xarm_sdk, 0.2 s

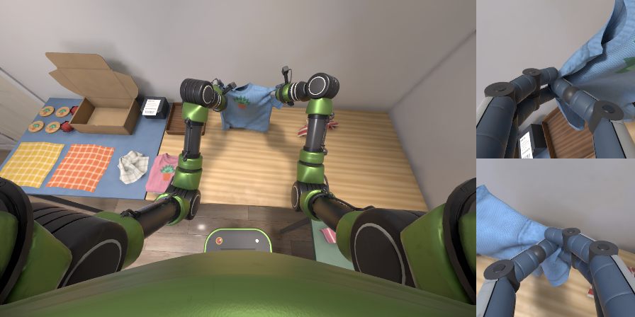R 689 -170 318, 79 7 -61, 26 -94 23, 0, tips 0 -5 145, 12 -3 144, -12 6 147. L 684 72 330, 91 -3 -40, -35 -56 -75, 0, tips 0 4 146, 12 -6 146, -12 -6 147. Base. Head 0 63. Camera 98 -1 852, 45 0 -89, 0 -100 0
right.set_servo_cartesian([689.1, -170.0, 317.7, 159.5, -49.7, 31.4])
right.set_gripper_position(0)
right.move_thumb(0.0, -5.2, 144.8)
right.move_index(11.5, -2.5, 144.3)
right.move_middle(-11.5, 6.0, 147.3)
left.set_servo_cartesian([684.0, 71.9, 329.7, -118.1, -31.3, -76.4])
left.set_gripper_position(0)
left.move_thumb(0.0, 3.7, 145.8)
left.move_index(11.5, -5.6, 146.3)
left.move_middle(-11.5, -5.9, 146.9)
base.move(0.0, 0.0, 0.0)
head.move(0.0, 63.0)

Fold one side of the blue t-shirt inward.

right.set_servo_cartesian([652.7, -176.6, 276.5, 160.0, -46.3, 32.0])
right.move_thumb(0.0, 23.3, 125.8)
right.move_index(11.5, -19.4, 133.4)
right.move_middle(-11.5, -19.6, 133.0)
left.set_servo_cartesian([642.6, 64.3, 290.5, -122.6, -31.8, -73.5])
left.move_thumb(0.0, -27.6, 124.3)
left.move_index(11.5, 18.1, 133.0)
left.move_middle(-11.5, 18.5, 133.2)
